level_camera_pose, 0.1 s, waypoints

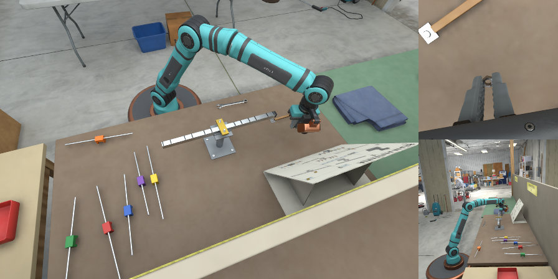R 418 730 529, 0 100 0, 100 0 3, 12. Camera 788, 2 85 52, 100 -3 0
R604682382500600500600500503012

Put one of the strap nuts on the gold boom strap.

R604678382500600500600500503000
